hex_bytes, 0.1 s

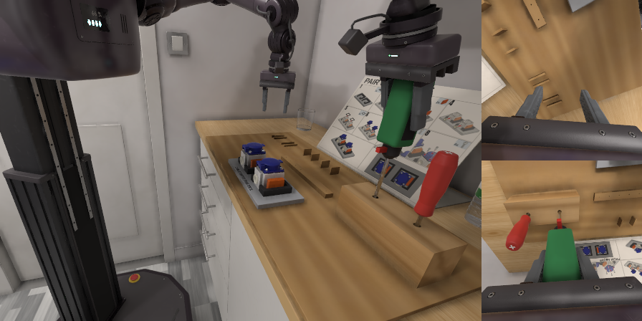R 274 84 390, 33 94 11, -31 -1 95, 42. L 126 166 823, 2 100 9, -97 0 23, 60. Base. Camera 317, 2 41 91, 100 -5 0

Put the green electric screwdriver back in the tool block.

81F801857800800800B5A80080080080080080074B800800800
